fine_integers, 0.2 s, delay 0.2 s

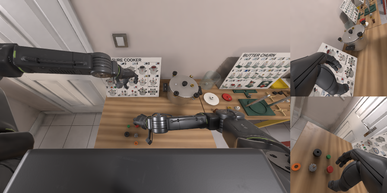R 279 27 92, 0 -1 -100, 52 86 -1, 44, tips 13 11 105, 20 68 106, 5 68 105, -8 34 56, -18 33 50. L 449 75 273, 0 0 -100, -71 71 0, 42, tips 13 -12 104, 20 -67 105, 5 -67 105, -8 -34 55, -18 -33 50. Base. Head 0 58. Camera 123 0 678, 53 0 -85, 0 -100 0
27924,2720,9229,8408,30261,-103,4442,1288,1109,10456,1991,6809,10566,527,6813,10512,-838,3382,5559,-1822,3312,5017,44892,7454,27321,12018,-29007,-18,4240,1276,-1202,10434,1972,-6670,10540,536,-6736,10523,-838,-3394,5517,-1807,-3303,5002,0,0,0,-14,10121

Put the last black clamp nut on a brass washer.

24894,11408,6334,8186,30332,14,4468,1299,1111,10464,1991,6738,10518,525,6756,10525,-844,3324,5511,-1806,3310,5030,44865,7505,27320,12016,-29010,-17,4253,1281,-1203,10433,1968,-6665,10543,532,-6786,10518,-839,-3391,5464,-1788,-3305,5006,13,-22,0,-12,10120
